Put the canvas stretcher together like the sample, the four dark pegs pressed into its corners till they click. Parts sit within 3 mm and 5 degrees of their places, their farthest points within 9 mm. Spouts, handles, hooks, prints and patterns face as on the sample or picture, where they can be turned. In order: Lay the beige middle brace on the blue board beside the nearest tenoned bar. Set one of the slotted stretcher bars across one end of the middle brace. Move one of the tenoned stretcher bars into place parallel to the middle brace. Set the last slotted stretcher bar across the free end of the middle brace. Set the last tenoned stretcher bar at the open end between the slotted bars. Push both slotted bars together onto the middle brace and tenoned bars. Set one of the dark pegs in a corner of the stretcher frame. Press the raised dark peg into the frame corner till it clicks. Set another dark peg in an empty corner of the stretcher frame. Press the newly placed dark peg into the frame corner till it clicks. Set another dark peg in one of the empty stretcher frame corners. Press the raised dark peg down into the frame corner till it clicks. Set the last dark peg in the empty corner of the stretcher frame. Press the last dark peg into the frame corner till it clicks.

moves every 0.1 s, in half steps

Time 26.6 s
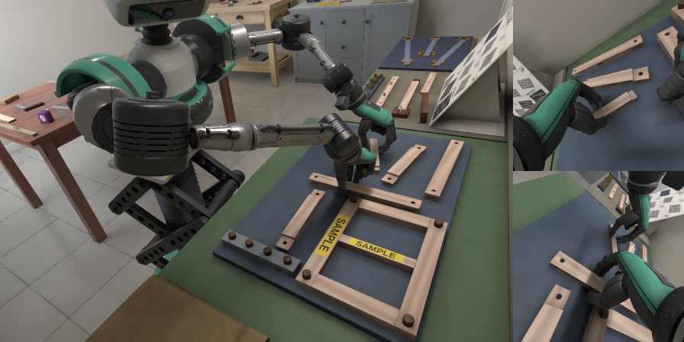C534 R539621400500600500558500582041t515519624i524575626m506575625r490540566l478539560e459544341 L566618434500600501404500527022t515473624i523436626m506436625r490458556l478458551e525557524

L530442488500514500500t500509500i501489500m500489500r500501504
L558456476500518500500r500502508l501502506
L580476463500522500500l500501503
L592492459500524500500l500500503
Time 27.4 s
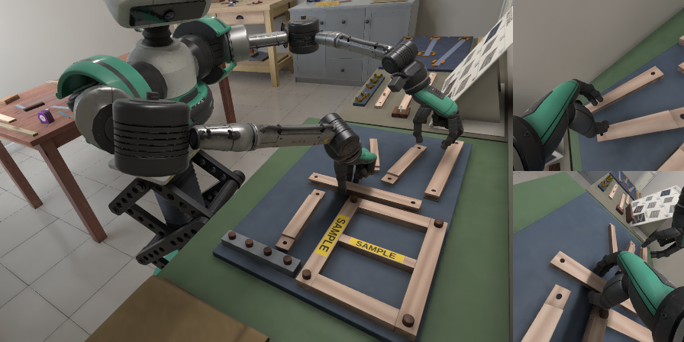C534 R539621400500600500558500582041t515519624i524575626m506575625r490540566l478539560e459545341 L598610421499600501417499556041t515481624i523425626m506426626r490460566l478460558e529556506

L572520468499520497500
L546530481499512497500
L521532492l500501501
L505522499
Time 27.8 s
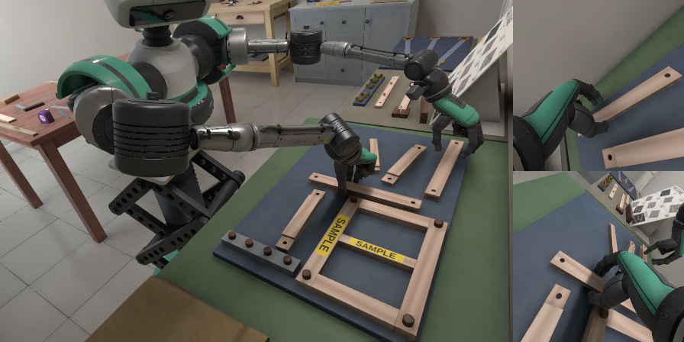C534 R539621400500600500558500582041t515519624i524575626m506575625r490540566l478539560e459545341 L606616417500600501421499562041t515481624i523425626m506426626r490460566l479461559e528561493

hold
hold
hold
L498512499500502500500
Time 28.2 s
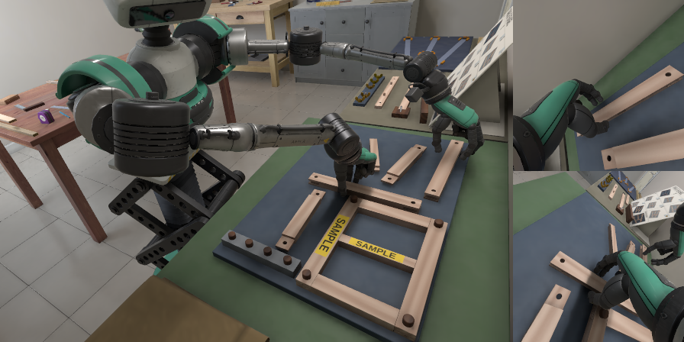C534 R539621400500600500558500582041t515519624i524575626m506575625r490540566l478539560e459545341 L606616417500600501421500562041t515481624i523425626m506426626r490460566l478461559e528561493

L498522499
L498526499
L500524500
hold
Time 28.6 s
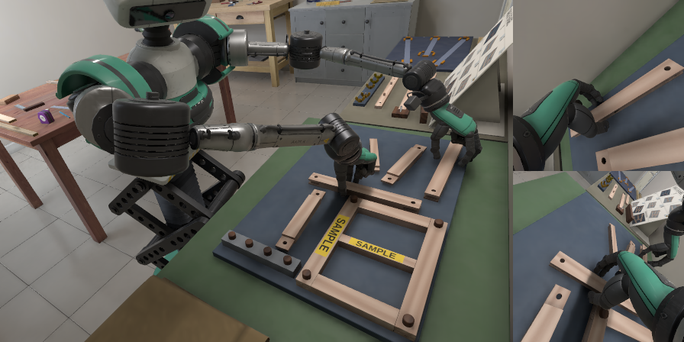C534 R539621400500600500558500582041t515519624i524575626m506575625r490540566l478539560e459545341 L606622417500600501422500562041t515481624i523425626m506426626r490460566l478461559e528564492

L499506502
hold
hold
Lt500497500i500504500m500503500
Lt500495500i500507500m500506500
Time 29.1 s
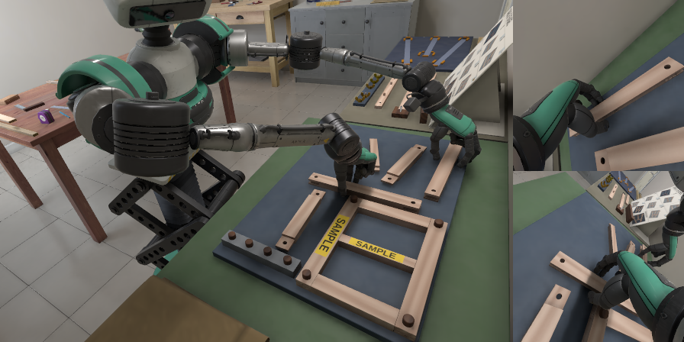C534 R539621400500600500558500582041t515519624i524575626m506575625r490540566l478539560e459545341 L606622417500600501422500562038t515480624i523427626m506427626r490460566l478461559e528564492

hold
Lt500496500i500507500m500506500
Lt500496500i500507499m500506499
Lt500496500i500507499m500506499
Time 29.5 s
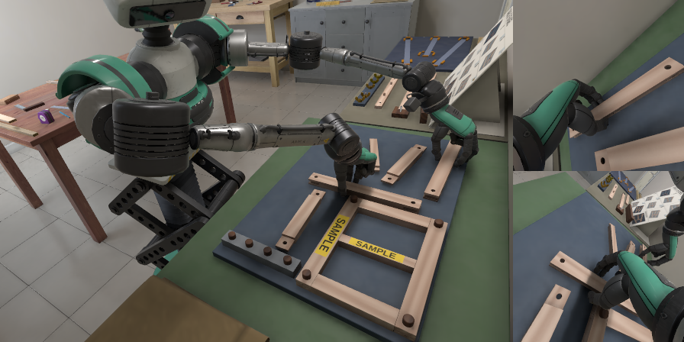C534 R539621400500600500558500582041t515519624i524575626m506575625r490540566l478539560e459545341 L606622417500600501422500562027t515477625i524434626m506434625r490460566l478461559e528564492

Lt500501500i500501500m500503500
Lt501489497i499506498m500504498r500499499l501500499
Lt502477494i498510497m500508497r500500497l501500497
Lt503469490i498515495m500512495
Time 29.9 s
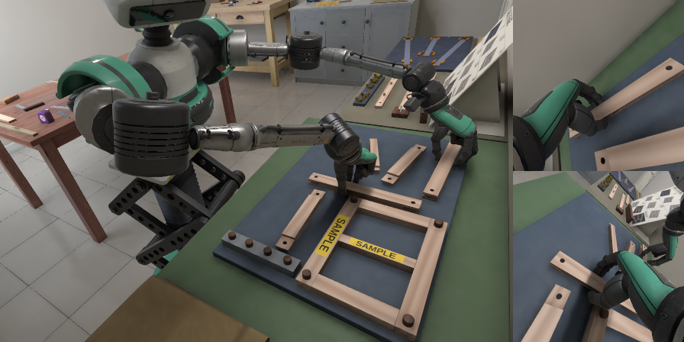C534 R539621400500600500558500582041t515519624i524575626m506575625r490540566l478539560e459545341 L606622417500600501422500562025t515476624i523435626m506435625r490460565l479461558e528564492

L498496499t503471490m500512495r500500497
L498482499t503471490i498516495m499513494r500500497l501499497
L499466502499498502500
L497454505499484502500r500500497e504470514
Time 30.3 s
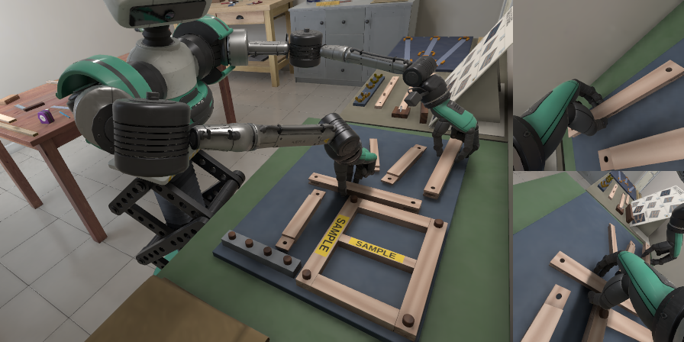C534 R539621400500600500558500582041t515519624i524575626m506575625r490540566l478539560e459545341 L606618417500600500421500561024t515474624i524435626m506435625r490460561l479460554e528563493

L491454511500472500500r500499497l500500498
L482460519500464500500
L472472528500462500500
L469484533500460500500m500513495r500499498l500499498
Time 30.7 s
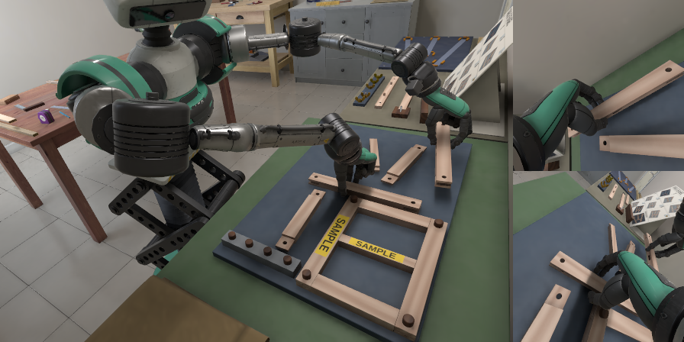C534 R539621400500600500558500582041t515519624i524575626m506575625r490540566l478539560e459545341 L603611421500600500409500542024t515474624i523435626m506435625r490459559l479460553e529556499

L468492535502460501500
L468496535501460503500
L468498535499462502500r500499499l500499499e499486525
L467498536500462500500e498486522
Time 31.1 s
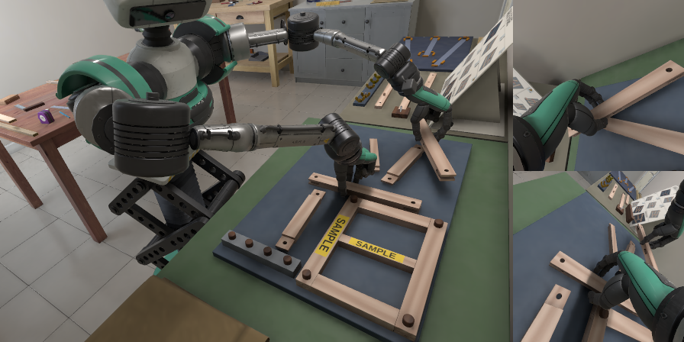C534 R539621400500600500558500582041t515519624i524575626m506575625r490540566l478539560e459545341 L595610429500600500401500512024t515474624i523435626m506435625r490458557l478459551e529554506

L467498536502460501500e498490520
L465500535502460501500r499499499e499494513
L466500534501460503500e498496511
L468498535500462500500e498494511
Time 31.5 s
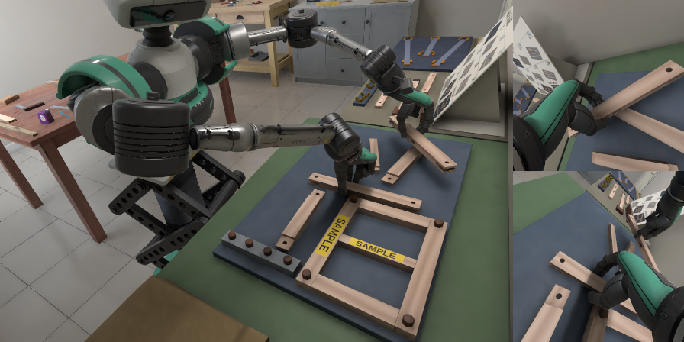C534 R539621400500600500557500582041t515519624i524575626m506575625r490540566l478539560e459545341 L589610435500600500401500486024t515474624i523435626m506435625r490458556l478458551e528552510

L468500535502462501500
L466500534501460503500
L466498534501460503500
L467500536502460501500
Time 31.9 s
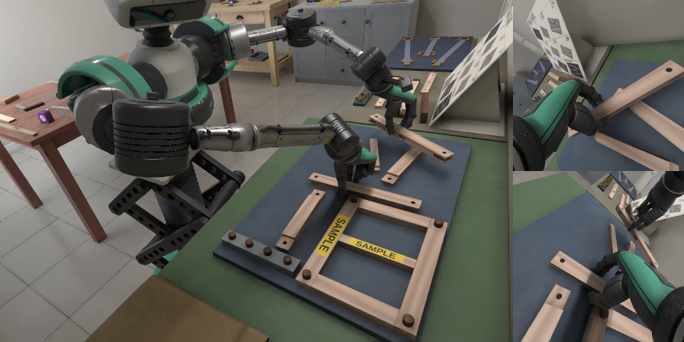C534 R539621400500600500558500582041t515519624i524575626m506575625r490540566l478539560e459545341 L581610443500600501410500456024t515474624i523435626m506435625r490457556l478458551e528552512

L467500536502460501500
L466498534499462502500
L466498534499462502500
L468500535502460501500e499498506
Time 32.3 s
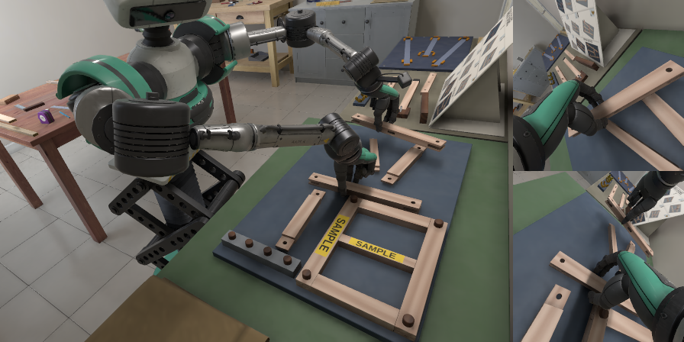C534 R539621400500600500558500582041t515519624i524575626m506575625r490540566l478539560e459545341 L575610451500600500426500433024t515474624i523435626m506435625r490457556l478458551e528553514

L468500535502460501500e499496506
L468502535502460501500e498490508
L468506535501460503500e498478503
L469514533501462503500e498472499
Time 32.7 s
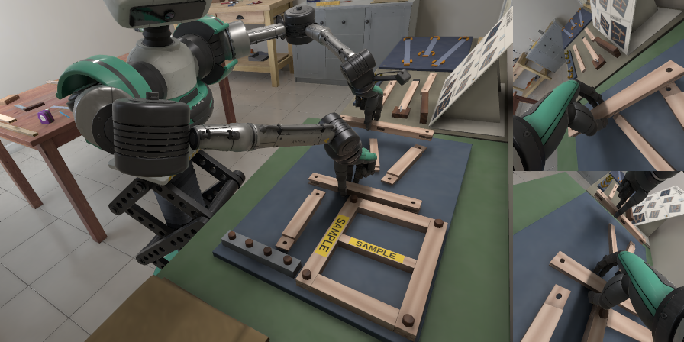C534 R539621400500600500558500582041t515519624i524575626m506575625r490540566l478539560e459545341 L568611458499600501448500415024t515474624i523435626m506435625r490457556l478458551e527551515

L472520528500462500500e498476499
L479532520500462500500e502486485
L487538513502464501500e503494479
L493536508502476501500e503504483
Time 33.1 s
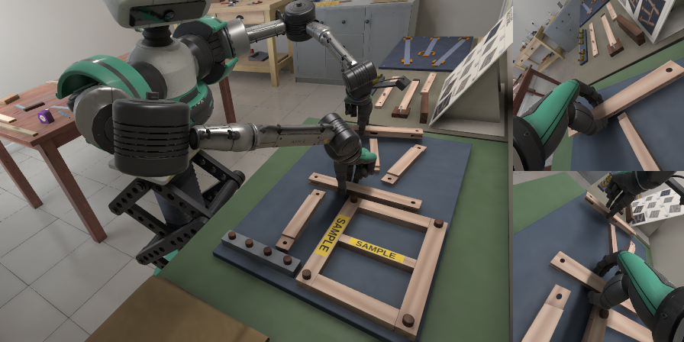C534 R539621400500600500558500582041t515519624i524575626m506575625r490540566l478539560e459545341 L564618462499600501472501404024t515474624i523435626m506435625r490457556l478458551e528547513

L496528502
L499516502
hold
hold
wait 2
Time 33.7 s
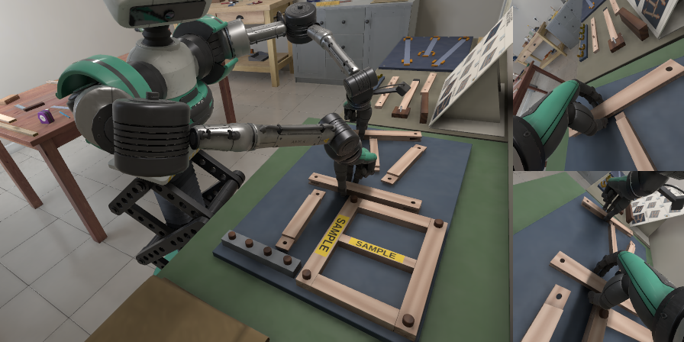C534 R539621400500600500558500582041t515519624i524575626m506575625r490540566l478539560e459545341 L564621462499600501473501404024t515474624i524435626m506435625r490457556l478458551e528549512

L498502499499498497500
L498506496500496496500
L497506494
L496502491
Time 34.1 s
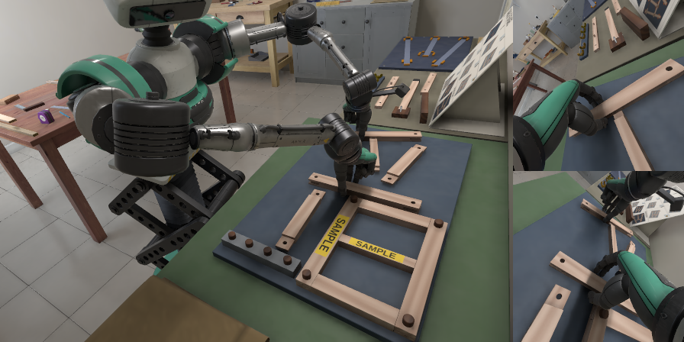C534 R539621400500600500558500582041t515519624i524575626m506575625r490540566l478539560e459545341 L564622461501600501475501403024t515474624i524435626m506435625r490457556l478458551e528549511

L494498490
L496498491
L499500495
hold
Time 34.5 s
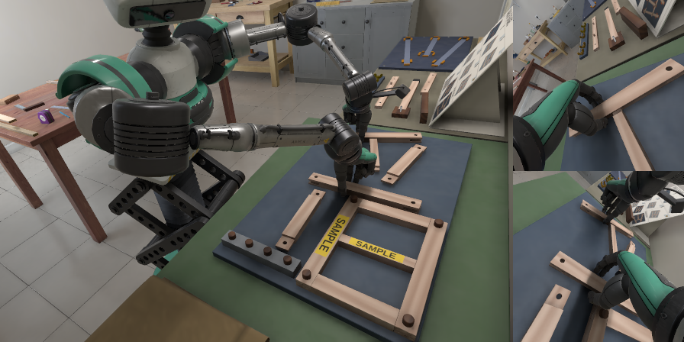C534 R539621400500600500558500582041t515519624i524575626m506575625r490540566l478539560e459545341 L563622459501600501475501403024t514474624i524435626m506435625r490457556l478458551e528549509

Lt504472490
hold
Lt503478493i499512496m500510496
Lt501493499i500504499m500504499
Lt500501500i500499500m500499500
Lt500501500i499499500
Lt500501500i499498500m500498500
Lt500502500i500498500m500498500
Lt500505500i500493500m500494500r500501501l500501501
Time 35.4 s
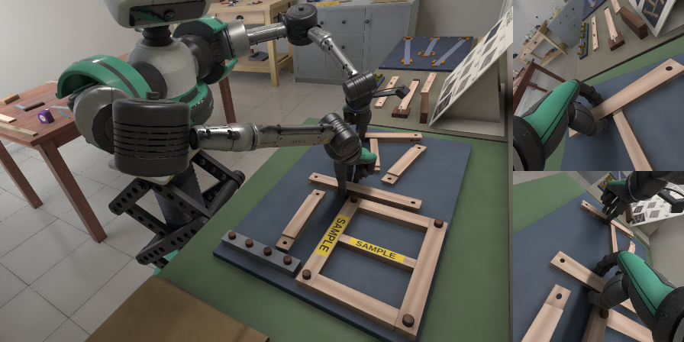C534 R539621400500600500558500582041t515519624i524575626m506575625r490540566l478539560e459545341 L563622459501600501475501403029t515477624i523433626m506433625r490457556l478458551e528549509

Lt500507500i500492500m500492500r501503503
Lt500504500m500494500r500502506l500501504
Lt500501500r500501504
Lr500500503l501501506
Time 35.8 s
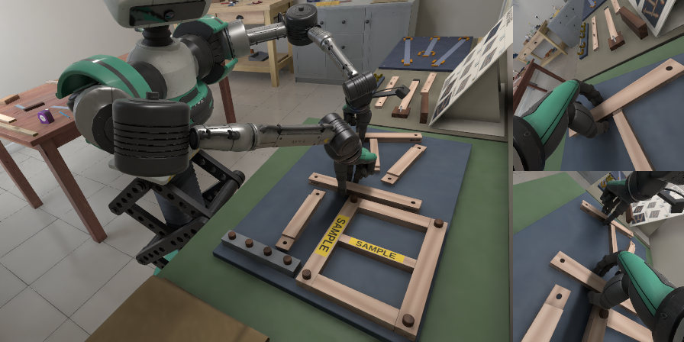C534 R539621400500600500558500582041t515519624i524575626m506575625r490540566l478539560e459545341 L563622459501600501475501403042t515482624i523425626m506425626r490460561l478460554e528550509

Lr500500502
L500496500r500500502l501501504
L500482500r500500502
L500468500498502499500r500500502
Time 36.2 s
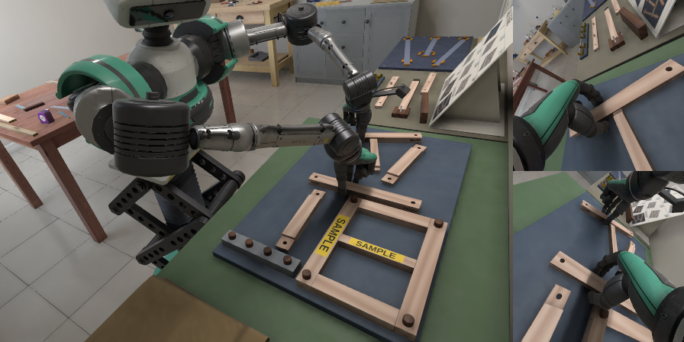C534 R539621400500600500558500582041t515519624i524575626m506575625r490540566l478539560e459545341 L563621459501600501475501403042t515482624i523425626m506425626r490460563l479461559e528549510

L501464498498514499500r500500502l500500501
L502464497500526500500r500500502
L503468490500534500500
L506474485500538500500e496476507
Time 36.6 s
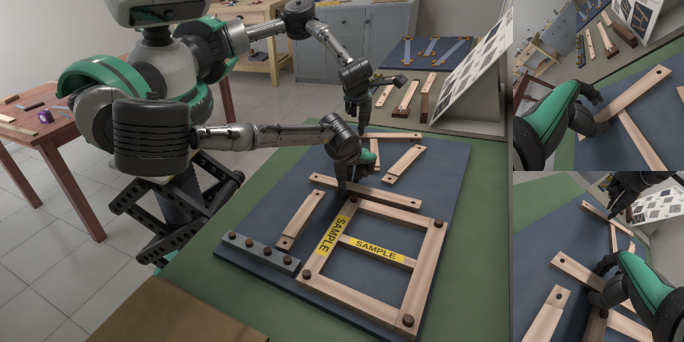C534 R539621400500600500558500582041t515519624i524575626m506575625r490540566l478539560e459545341 L564613458501600500460501408042t515482624i523425626m506425626r490460566l478461560e527545513

L508480479500538500500
L509484477500538500500
L510490476500538500500
L511492474500540500500
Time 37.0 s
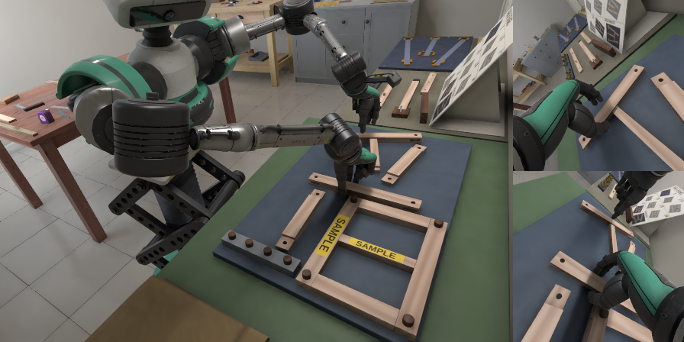C534 R539621400500600500558500582041t515519624i524575626m506575625r490540566l478539560e459545341 L566610454501600500436501423042t515482624i523425626m506425626r490460566l478461560e527542514

L512496472500540500500t500499500
L512498472500538500500
L509498473500538500500
L509498473500538500500e498492503
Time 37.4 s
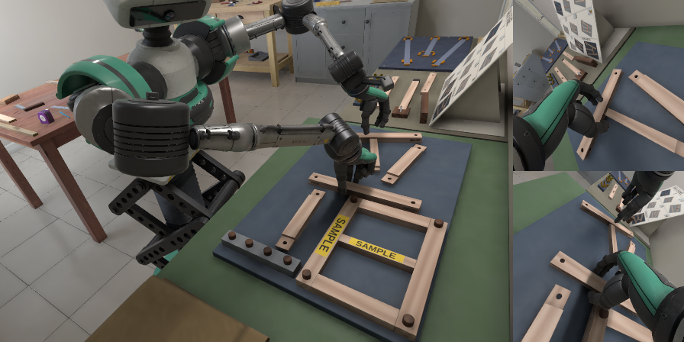C534 R539621400500600500558500582041t515519624i524575626m506575625r490540566l478539560e459545341 L568610448501600501417501444041t515481624i523425626m506425626r490460566l478461560e526542514

L512498472498538499500e497490505
L512500472498538499500
L511500474500538500500
L511500474500540500500
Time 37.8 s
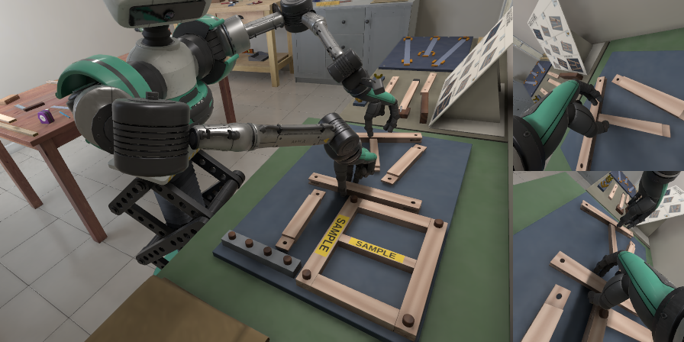C534 R539621400500600500558500582041t515519624i524575626m506575625r490540566l478539560e459545341 L571610442501600500405501468041t515481624i523425626m506425626r490460566l478461560e526541515

L512498472500540500500
L512498472500538500500
L512498472497538501500
L512498472497538501500e499500506
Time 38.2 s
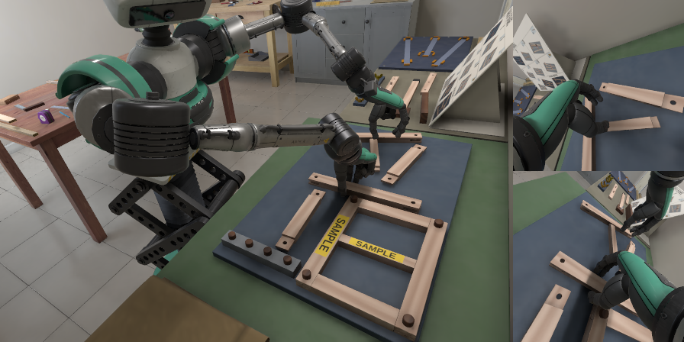C534 R539621400500600500558500582041t515519624i524575626m506575625r490540566l478539560e459545341 L573610437501600501400501493041t515481624i523425626m506425626r490460566l478461560e526542516

L511500474498538499500e499496502
L509498473500538500500
L510500471500538500500
L512498472498538499500
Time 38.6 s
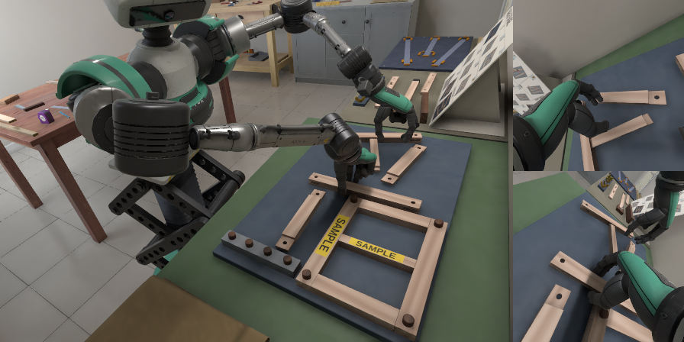C534 R539621400500600500558500582041t515519624i524575626m506575625r490540566l478539560e459545341 L576610430500600500403500524041t515481624i523425626m506425626r490460566l478461560e526542516

L512500472498538499500
L511502474500538500500
L511504474500538500500
L511506474498538499500
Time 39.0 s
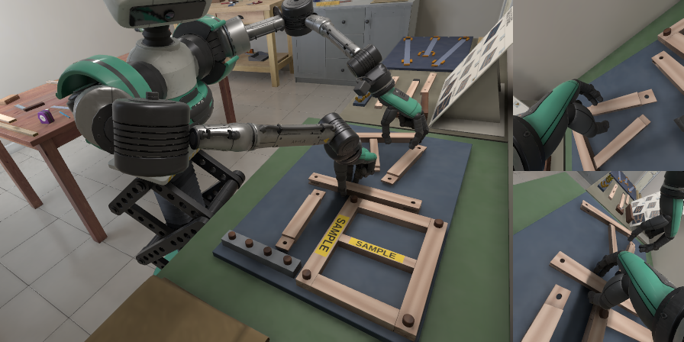C534 R539621400500600500558500582041t515519624i524575626m506575625r490540566l478539560e459545341 L578610426500600501412500547041t515481624i523425626m506425626r490460566l478461560e527544515

L510510476498538499500
L510514478500536500500
L506524485500526500500e504512486
L503526490501516498500
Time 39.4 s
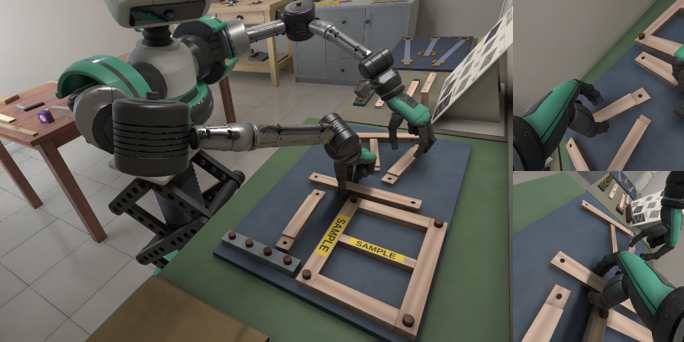C534 R539621400500600500558500582041t515519624i524575626m506575625r490540566l478539560e459545341 L580614420500600500428500569041t515481624i523425626m506425626r490460566l478461560e527547513

L500518496
L500508500
hold
hold
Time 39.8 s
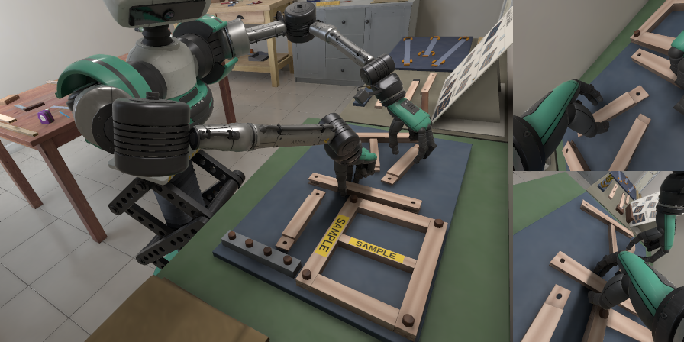C534 R539621400500600500558500582041t515519624i524575626m506575625r490540566l478539560e459545341 L580616420501600501430500571041t515481624i523425626m506425626r490460566l478461560e528548512

L499510502
L499520502
L500526500499500502500
L500524500
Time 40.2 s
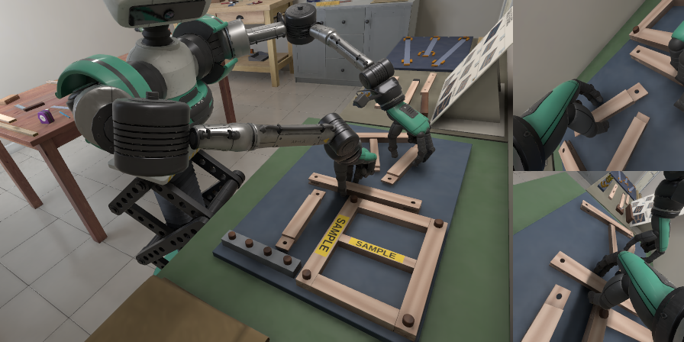C534 R539621400500600500558500582041t515519624i524575626m506575625r490540566l478539560e459545341 L580620420500600501430500571041t515481624i523425626m506425626r490460566l478461560e528550512

L500514500
hold
hold
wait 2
Rt500505500i500495500m500495500 Lt500495500i500507500m500506500
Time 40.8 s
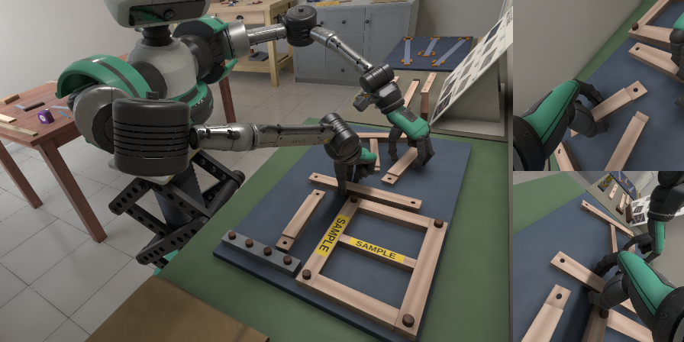C534 R539621400500600500558500582040t515519624i524575626m506575625r490540566l478539560e459545341 L580621420500600500430500571041t515481624i523425626m506425626r490460566l478461560e528551511

hold
Ri500495500m500495500 Lt500495500i500507500
Rt500503500i500494500m500495500 Lt500496500i500507500m500506500
Rt500503500i500495500m500495500 Lt500496500i500507500m500506500
